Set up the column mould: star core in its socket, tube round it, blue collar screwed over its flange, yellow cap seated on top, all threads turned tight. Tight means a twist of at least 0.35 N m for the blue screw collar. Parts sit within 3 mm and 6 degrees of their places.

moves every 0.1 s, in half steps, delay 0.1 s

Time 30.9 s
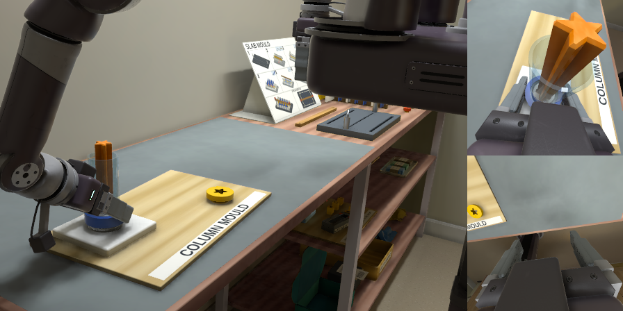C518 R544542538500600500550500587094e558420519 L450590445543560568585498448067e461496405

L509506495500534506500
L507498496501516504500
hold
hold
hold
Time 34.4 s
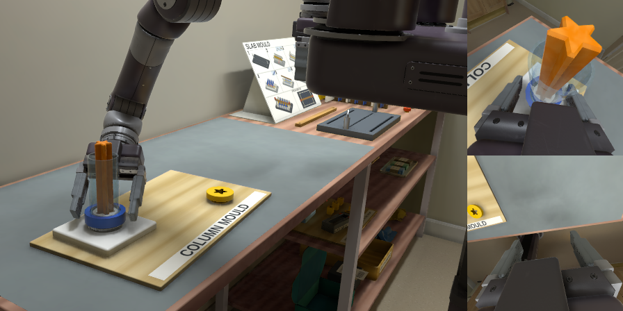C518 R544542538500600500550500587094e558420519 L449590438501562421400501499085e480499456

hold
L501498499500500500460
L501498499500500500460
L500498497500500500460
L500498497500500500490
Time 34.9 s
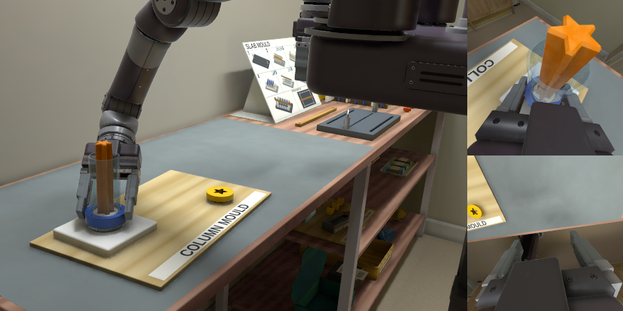C518 R544542538500600500550500587094e558420519 L449590438503562421400501497067e480501455

L500500497500500500490
L500506497500502500490
L500514497500506500500
L497516497500522500500
L494516497501542501500
L490516498503566500500
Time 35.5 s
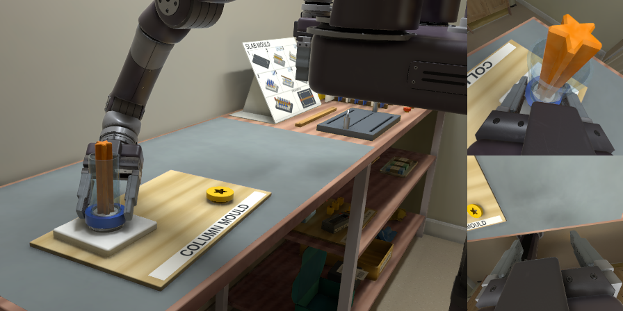C518 R545542537500600500550500587094e558420519 L449590438497561421400501504067e481501456

L487516498501584499500
L487514501501592499500
L487514504502594496500
L488514505500596494500
L491514505497596494500
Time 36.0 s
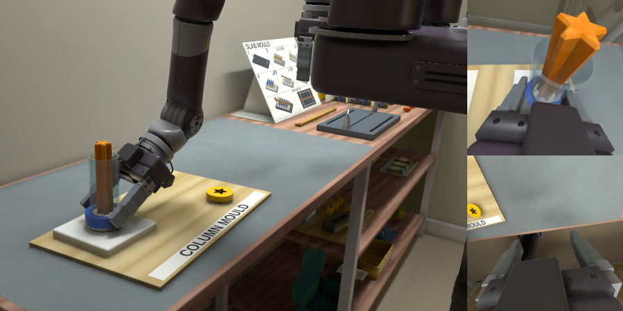C518 R545542538500600500550500587094e558420519 L446590439442560444430499571067e489489459

L494514505497594494500
L495514507495596494500
L498516507493596495500
L501516507494596497500
L503516506494596497500
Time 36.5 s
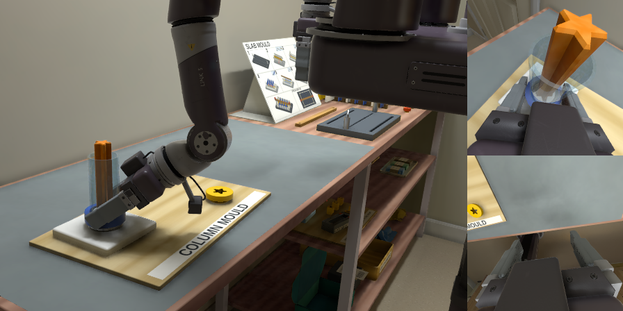C518 R545542538500600500550500587094e558420519 L445591443421561511513499599067e483487441

L505514506496596498500
L508514506494596500500
L510514505496598501500
L513512502496598501500
L513512499494596503500
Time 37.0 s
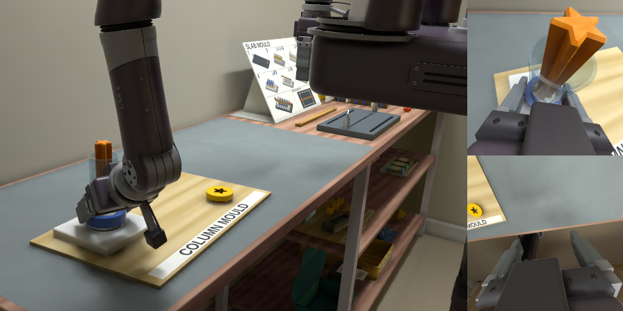C518 R545542537500600500550500587094e558420519 L447591446460560569586498551067e469487406

L514512498496594504500
L513512496497594506500
L512512495497594506500
L510512493498590507500
L509514492498576507500
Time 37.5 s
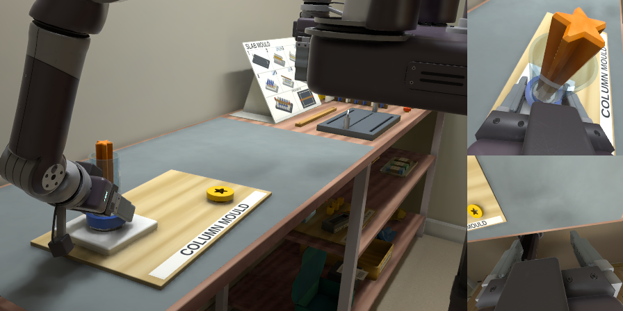C518 R544542538500600500550500587094e558420519 L450591446530560574593498464067e461493403

L506512492500556506500
L503506494500534506500
L502500496500516506500
L502498496
L500498497
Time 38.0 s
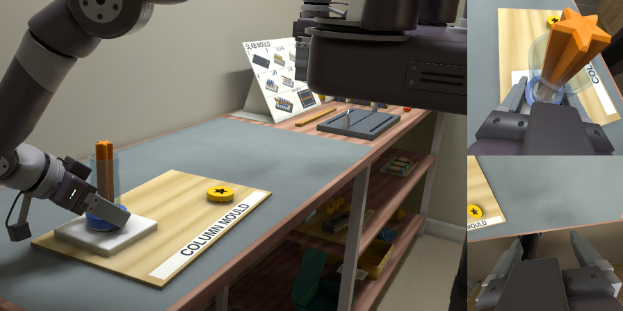C518 R544543538500600500550500587094e558420519 L452591445559561553568499427067e461502410

hold
hold
L501498499501500501519
hold
hold
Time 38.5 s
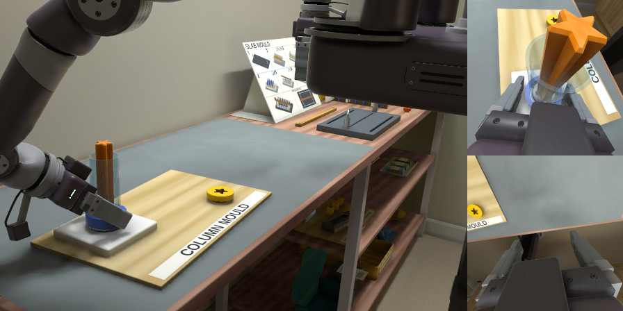C518 R544542537500600500550500587094e558420519 L451591444558561553568500426086e461501410

hold
L503500500499498501500
L500500500499482501500
L497498503500458500500
L494496505503430500500
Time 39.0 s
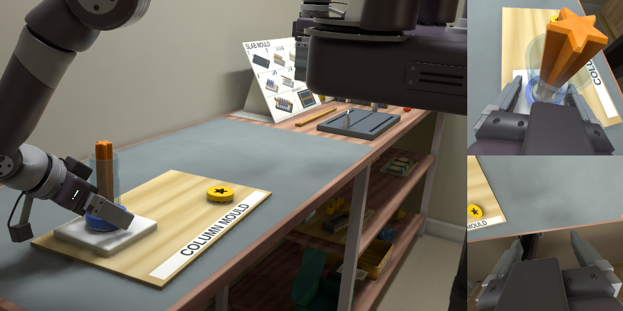C518 R544542537500600500550500587094e558420519 L451591445552562558574500433086e460500409

L491496505501410501500
L489496502500394500500
L489498500501388499500
L489498497501386499500
L487500495499386499500
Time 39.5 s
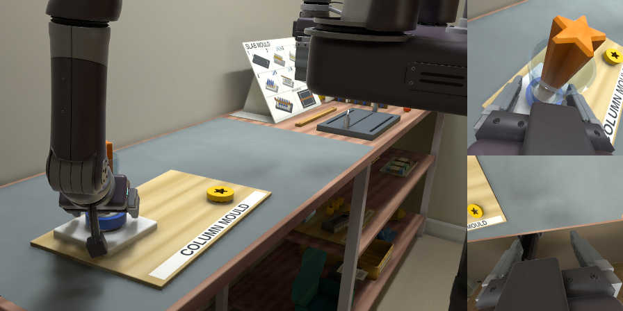C518 R544542537500600500550500587094e558420519 L448590446488561578599499516086e464487400

L489502491497386500500
L491502487499388501500
Re501500499 L492498486497388503500e565506658
L495496486497390503500
L498494486498388504500
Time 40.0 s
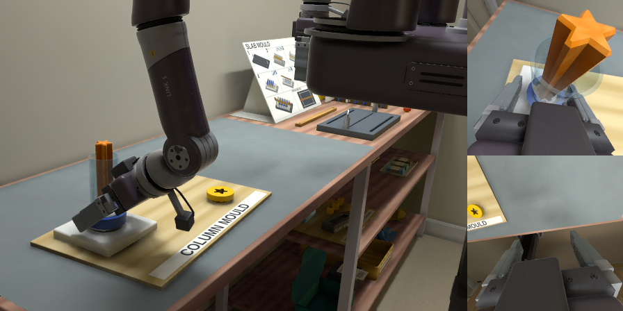C518 R544542537500600500550500587094e558420519 L445591443428563529537500593086e476486425

L501494486500384506500
L505494490501384504500
L509496495503384503500
L510498496501388501500
L513500496501392499500
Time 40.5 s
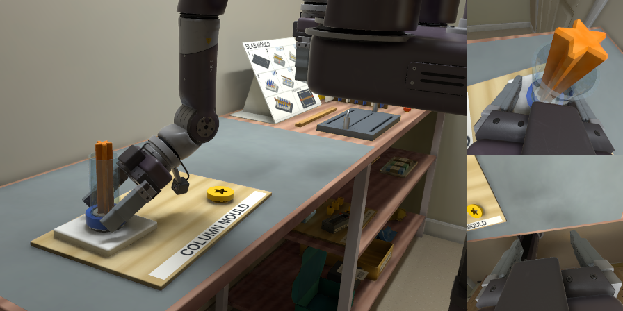C518 R545542538500600500550500587094e558420519 L446590438438561451438500579086e490486457

L513502499501408499500
L508500500501432499500
L507498499501460499500
L504498499501484501500
hold
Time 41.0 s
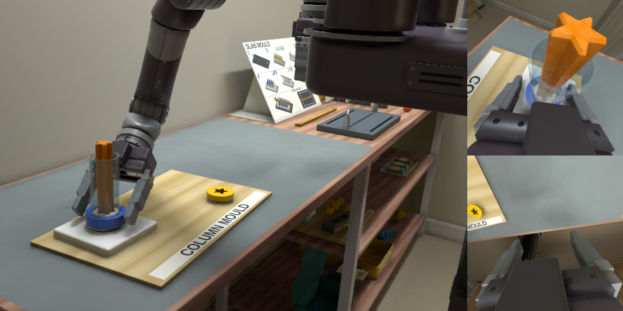C518 R544542538500600500550500587094e558420519 L448590438479562424404501527086e484494458

L500500497500500500500
hold
hold
L500498500500500500460
L500498500500500500460
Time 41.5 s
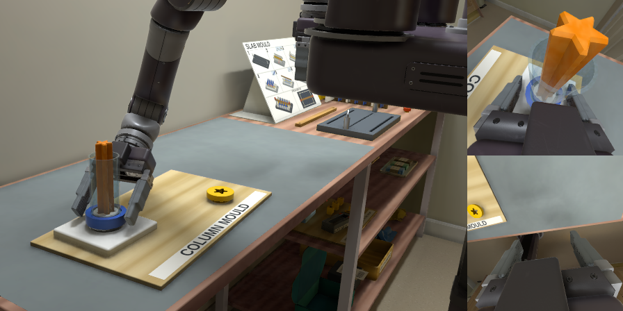C518 R544542538500600500550500587094e558420519 L448591438480562424404501527085e484495458

L501498499500500500460
L501498499501500501490
L501498499501500501490
L501506499500502500490
L500514497500504500500
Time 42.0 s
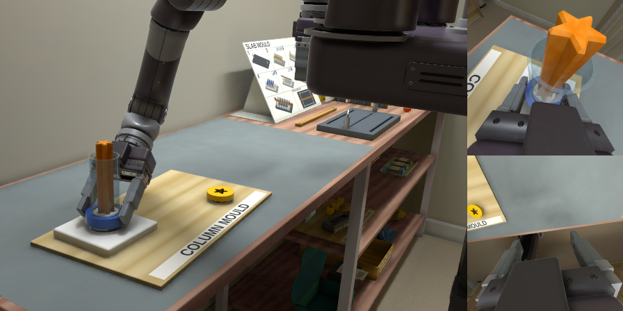C518 R544542538500600500550500587094e558420519 L448591438480562424404501527066e484494458

L499518499501518501500
L496518498501538501500
L492518500501560501500
L490518501501578501500
L490516504501590499500
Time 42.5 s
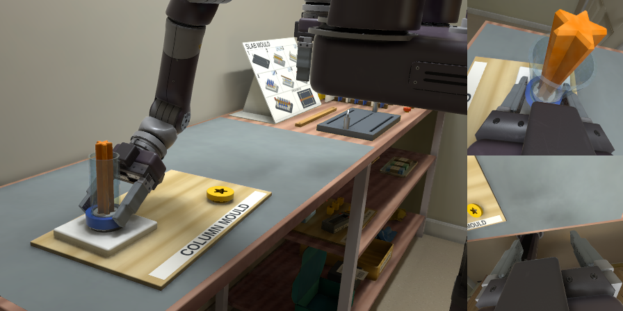C518 R545543538500600500550500587094e558420519 L447591439454560435418500558067e487492460

L491516505502594496500
L493516507500594494500
L495518507499594496500
L497518506497594494500
L500518506497596494500
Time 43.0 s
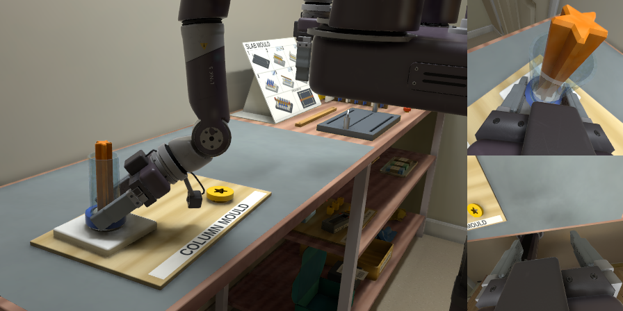C518 R545542537500600500550500587094e558420519 L445591442420560495494500600066e489487451

L503520506496592496500
L504520504496586496500
L504518502496574496500
L506518500494558497500
L506518497494544497500
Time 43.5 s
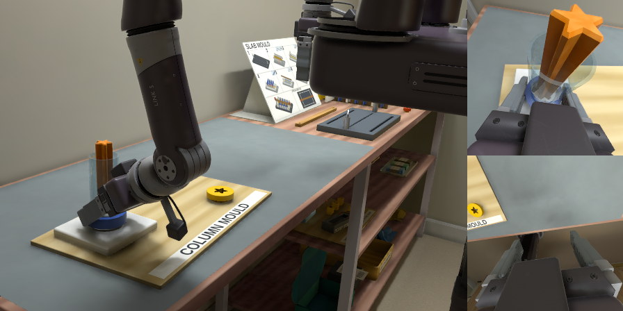C518 R545542537500600500550500587094e558420519 L446591445440560553566499575066e473488418

L506518497494536497500
L504518496494532497500
L504518496496532498500
L504518496494532500500
L504518496494530500500
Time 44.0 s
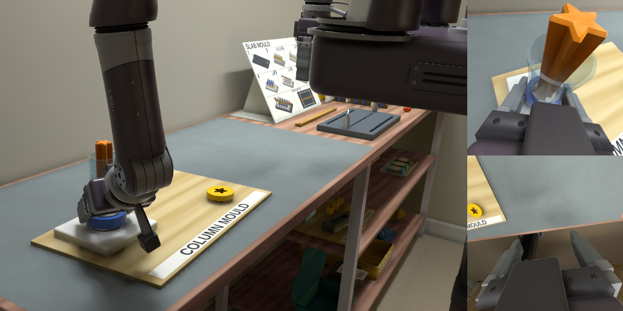C518 R545542538500600500550500587094e558420519 L447591446461560570587499549066e469488405

L506518495494530500500
L506518495494532500500
L506518495494534500500
L506518495494536500500
L497500497500492500500
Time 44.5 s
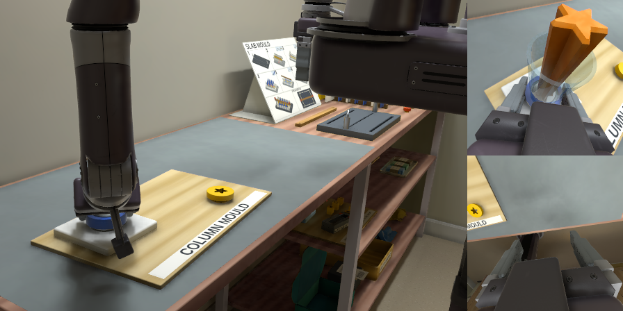C518 R545542538500600500550500587094e558420519 L448591446480560578597499526066e467488401

hold
hold
hold
hold
L503498500500500500500
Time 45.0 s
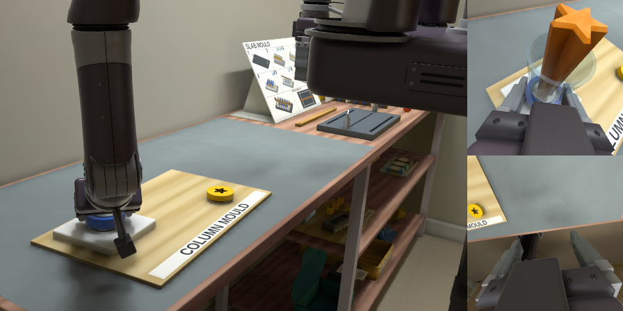C518 R544542537500600500550500587094e558420519 L447591446476560576595499531066e467487401

hold
hold
hold
L501498499500500500515
hold
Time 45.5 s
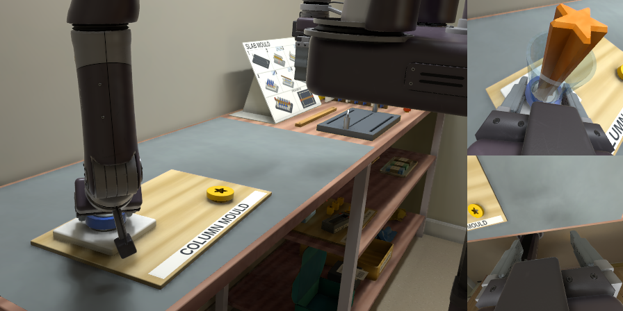C518 R544542537500600500550500587094e558420519 L448591446476560576595499531066e467487401

hold
hold
L503496494
L509480475
L519462455
L535454443499500499500
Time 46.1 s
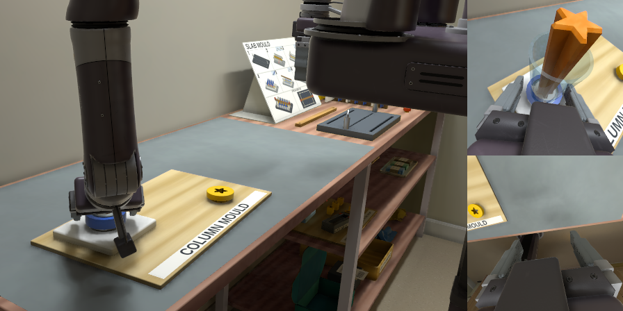C518 R544542538500600500550500587094e558420519 L448589444475560576595499531081e467486399

L553458445497502497500
L577472472492502497500
L595488508485502495500
L596494548482502492500
L591494574480502494500
